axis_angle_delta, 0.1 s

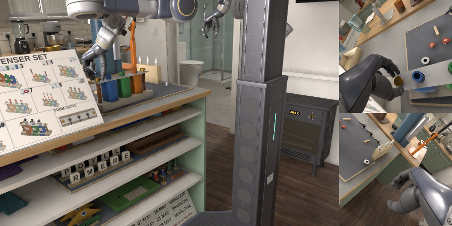R 388 -374 1146, 0 0 -100, 97 26 0, 34, tips 15 22 124, 24 72 126, 6 71 125, -10 40 66, -21 39 59. L 435 313 1030, 0 0 -100, -92 -38 0, 31, tips 15 -24 125, 23 -69 126, 6 -70 126, -10 -40 66, -21 -39 60. Base. Camera -580 916 1247, 67 -67 -32, -71 -70 -3

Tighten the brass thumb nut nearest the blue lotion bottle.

right position: 0.0 0.0 0.0; rotation: 1.00 0.06 0.05 0.1; gripper: 3.4; thumb: 0.0 0.0 0.0; index: 0.0 0.0 0.0; middle: 0.0 0.0 0.0; ring: 0.0 0.0 0.0; little: 0.0 0.0 -0.1
left position: 0.0 0.0 -0.1; rotation: 0.02 0.02 1.00 17.5; gripper: 2.9; thumb: 0.0 -0.3 0.0; index: 0.0 0.2 0.0; middle: 0.0 0.1 0.0; little: 0.0 0.0 0.0
base: 0.0 0.0 0.0
